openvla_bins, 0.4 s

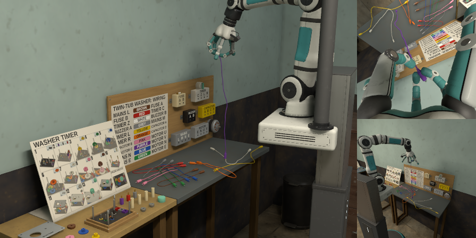R 182 -298 2082, -31 87 37, -83 -44 33, 19, tips 0 -17 133, 113 -36 129, 11 14 133, -11 14 133, -113 -37 129. Base. Camera 721, 0 -97 -22

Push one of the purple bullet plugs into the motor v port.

128 129 128 128 128 128 25 128 128 128 128 128 128 127 128 127 128 128 128 128 128 128 128 128 128
